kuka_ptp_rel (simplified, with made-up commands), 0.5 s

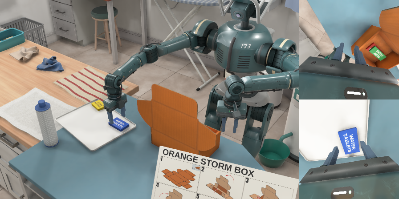R joints 83 29 -80 40 -98 90 -77, 626 -325 54, -1 1 -100, -100 5 1, 68. L joints 110 39 -104 86 -75 89 -109, 517 212 172, 0 -1 -100, 45 -89 1, 32. Torso joints 479. Base. Camera 1574 720 1086, -63 -55 -55, -64 77 -4

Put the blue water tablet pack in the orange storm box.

R: PTP_REL {A1 -2.18, A2 0.76, A3 -0.19, A4 1.54, A5 -0.20, A6 -2.04, A7 0.78}
